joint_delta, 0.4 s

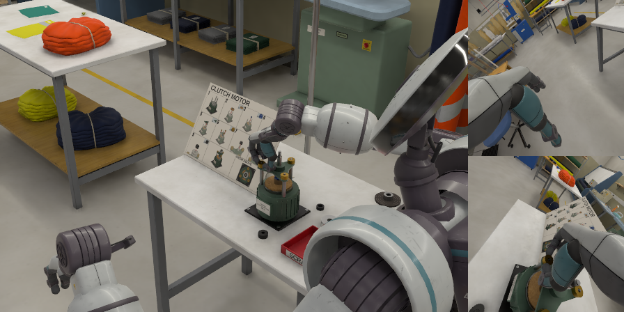R joints 80 52 -55 93 43 -72 48, 841 -361 929, -1 -1 -100, 98 -21 -1, 11, tips 24 35 133, 26 79 135, 9 55 93. L joints 40 39 11 121 41 -99 11, 635 436 1001, 0 0 -100, -100 0 0, 119, tips 21 13 152, 30 -130 154, 6 -130 154. Torso joints 468. Base. Camera -319 856 1924, 63 -60 -49, -69 -73 0

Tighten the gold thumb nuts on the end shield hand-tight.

R500500500500499501500489t501513495i502485493m500500496 B500500500
